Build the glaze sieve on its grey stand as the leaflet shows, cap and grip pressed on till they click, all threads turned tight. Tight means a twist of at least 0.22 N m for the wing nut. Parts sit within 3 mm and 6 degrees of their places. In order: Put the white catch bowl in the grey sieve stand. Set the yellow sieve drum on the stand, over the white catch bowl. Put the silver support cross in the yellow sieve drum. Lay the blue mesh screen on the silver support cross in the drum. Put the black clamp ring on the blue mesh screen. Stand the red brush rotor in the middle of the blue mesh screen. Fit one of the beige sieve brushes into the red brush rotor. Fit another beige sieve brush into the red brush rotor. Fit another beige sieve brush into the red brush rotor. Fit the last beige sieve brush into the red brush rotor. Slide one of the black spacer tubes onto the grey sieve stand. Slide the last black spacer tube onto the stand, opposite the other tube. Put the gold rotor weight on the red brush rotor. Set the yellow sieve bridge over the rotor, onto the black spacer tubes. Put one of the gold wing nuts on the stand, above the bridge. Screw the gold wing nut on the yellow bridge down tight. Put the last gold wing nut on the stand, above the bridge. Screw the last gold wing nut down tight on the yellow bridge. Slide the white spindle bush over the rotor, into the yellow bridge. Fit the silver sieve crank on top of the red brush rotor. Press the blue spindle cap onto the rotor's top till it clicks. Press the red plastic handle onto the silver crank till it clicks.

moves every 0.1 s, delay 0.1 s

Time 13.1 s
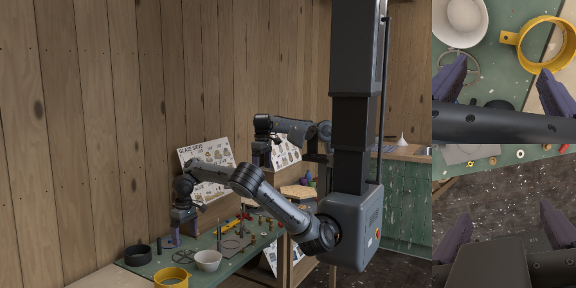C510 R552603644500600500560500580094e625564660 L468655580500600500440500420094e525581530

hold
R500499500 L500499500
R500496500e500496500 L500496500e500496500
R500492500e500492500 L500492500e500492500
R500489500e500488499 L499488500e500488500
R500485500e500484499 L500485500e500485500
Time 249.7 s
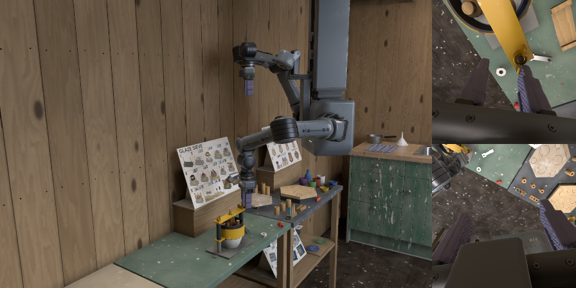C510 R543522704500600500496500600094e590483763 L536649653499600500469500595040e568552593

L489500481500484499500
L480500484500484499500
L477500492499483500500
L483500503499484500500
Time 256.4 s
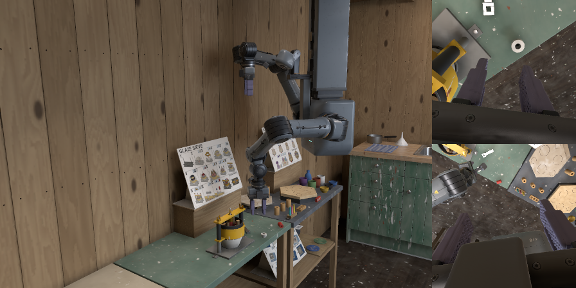C510 R543522704500600500496500600094e590482763 L551667661500600499599500510044e561557603

L514535502e504536497
L509524501500499501500
L504512501
L501503501
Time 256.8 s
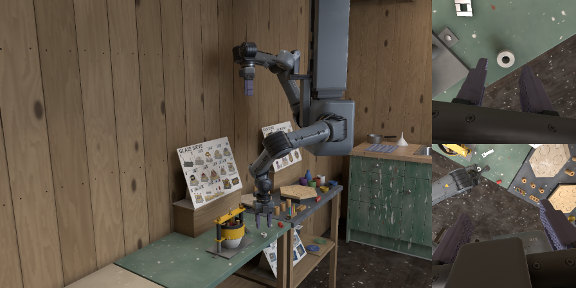C510 R543522704500600500496500600094e590483763 L556682662500600500599500513044e561568603

hold
hold
L500508500500499500500
L500516500
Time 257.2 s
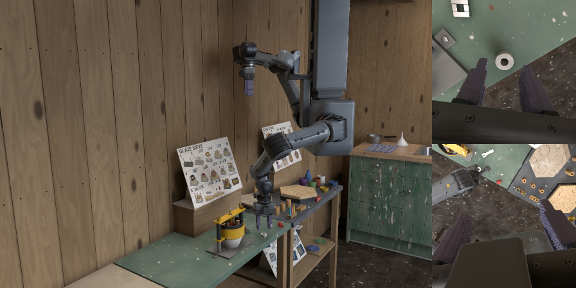C510 R543522704500600500496500600094e590483763 L556682662499600500599501513044e561569603

L500519500
L500517500
L500511500
hold
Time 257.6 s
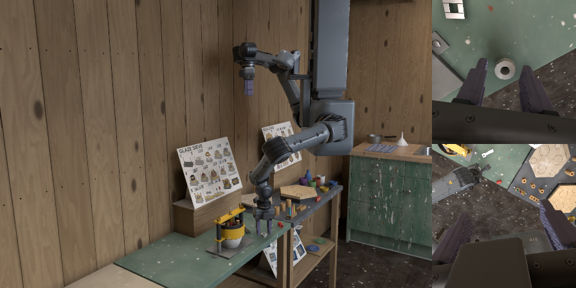C510 R543522704500600500496500600094e590483763 L556690662500600500599500513044e561574604

hold
L500500500500500500460
L500500500500500500460
L500500500500500500460
hold
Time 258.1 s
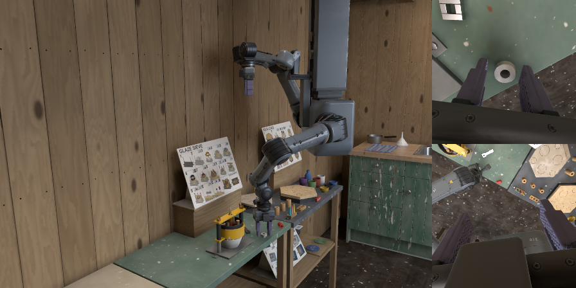C510 R543522704500600500496500600094e590483763 L556690662500600500599500513040e561574604

L500500500500500500460
hold
hold
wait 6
L500491500
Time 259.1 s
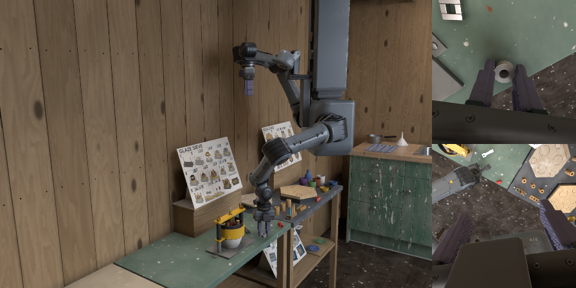C510 R543522704500600500496500600094e590483763 L556690662500600500599500513027e561574604

L499480499
L493468496
L489460493
L486455492
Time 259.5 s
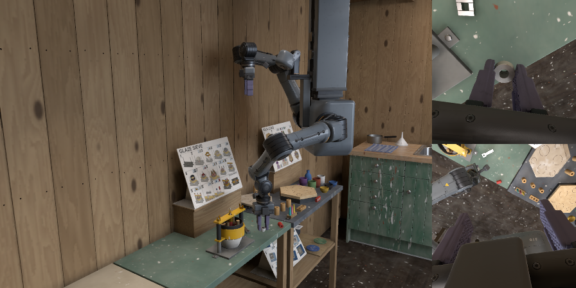C510 R543522704500600500496500600094e590483763 L554677661499600500599501513027e563565600

L485454491
L484455490e508469490
L484455490e508470493
L483456490e509472493
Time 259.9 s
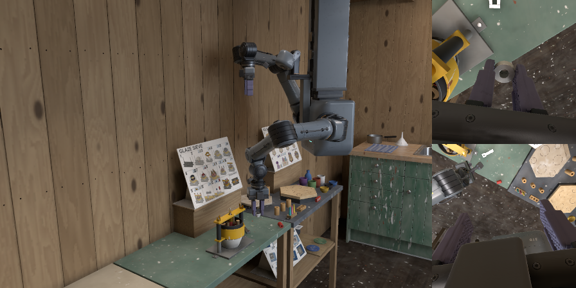C510 R543522704500600500496500600094e590483763 L547657656499600500599501513027e566552595

L482459490e509475494
L477468487
L472478483
L465483480500499500500
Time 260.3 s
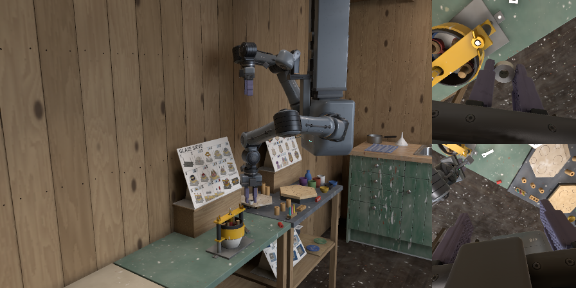C510 R543522704500600500496500600094e590483763 L536642651500600500599500513027e570543593

L460486478
L461488478
L466490479
L475497484
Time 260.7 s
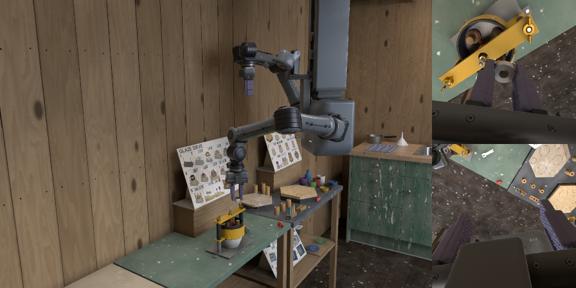C510 R543522704500600500496500600094e590483763 L520636642500600500599500514027e569541594

L483503491
L492504496
hold
hold
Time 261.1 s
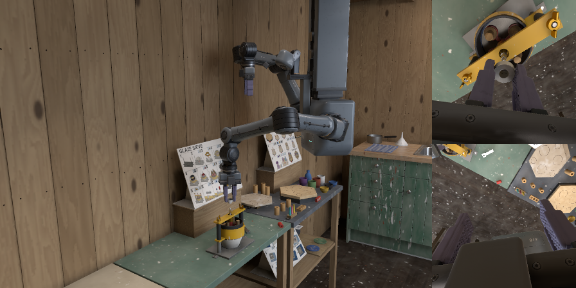C510 R543522704500600500496500600094e590483763 L515637639500600500599500514027e568542595

L500500500
L500501500
L500507499
L500513499
L499516500
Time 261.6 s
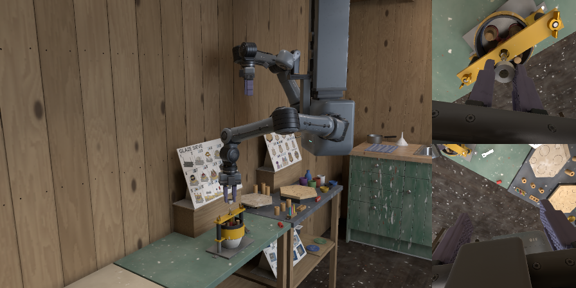C510 R543522704500600500496500600094e590483763 L515639639500600500599500514027e568544595

L499517500e497505502
L500514500
L500508500
L500504500
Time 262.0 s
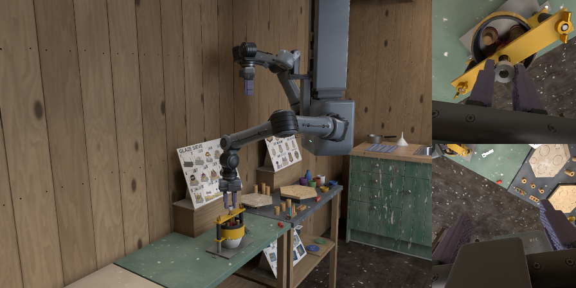C510 R543522704500600500496500600094e590482763 L515646639500600500599500514027e566546596

hold
hold
hold
L500506500
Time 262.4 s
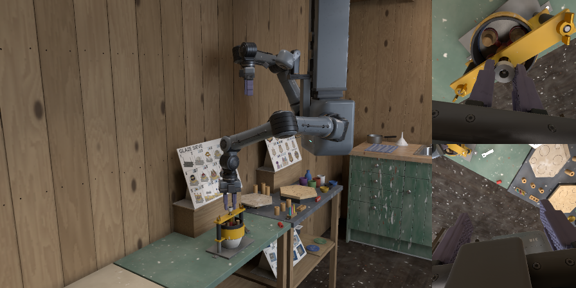C510 R543522704500600500496500600094e590482763 L515646639500600500599500514027e566546596

L500512500
L500513500
L500510500
hold
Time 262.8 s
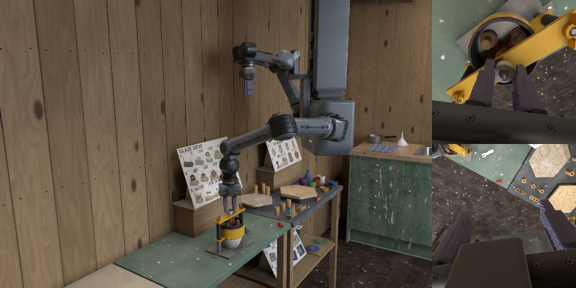C510 R543522704500600500496500600094e590482763 L515651639500600500599500514027e566548597

hold
L500503500
L499502501
L499502500
hold
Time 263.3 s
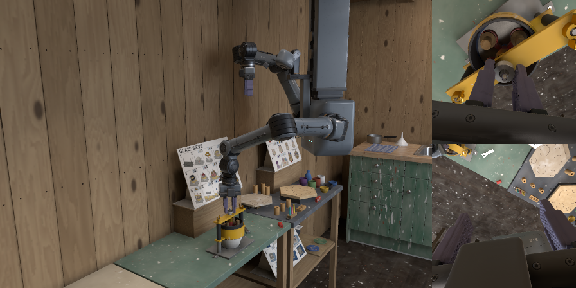C510 R543522704500600500496500600094e590482763 L515651639500600500599500514027e565548597

L499502499
L499502498
L500502498
L501502498
hold
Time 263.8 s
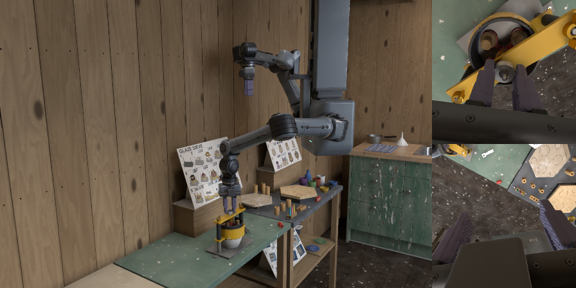C510 R543522704500600500496500600094e590482763 L515651639500600500599500514027e566548596

L502502499499500500500
hold
L503502500
hold
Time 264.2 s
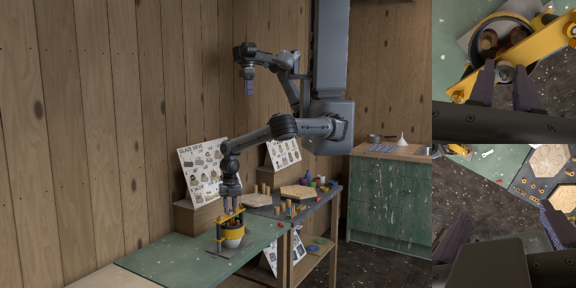C510 R543522704500600500496500600094e590482763 L515651639499600500599501514027e566548596

L501500501
L500500502
L499500502
hold
